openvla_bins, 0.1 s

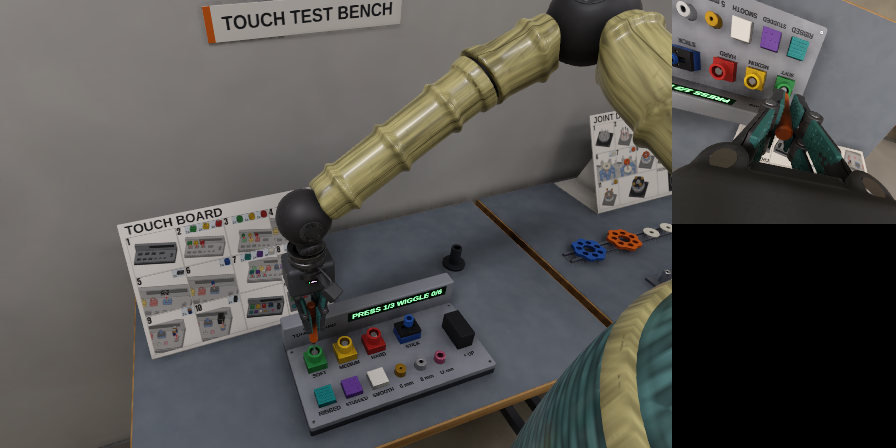R -45 172 795, 2 79 61, -94 21 -25, 11. Base. Camera 799, -1 -79 -61

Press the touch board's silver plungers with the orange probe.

139 124 130 128 128 128 0 128 128 128
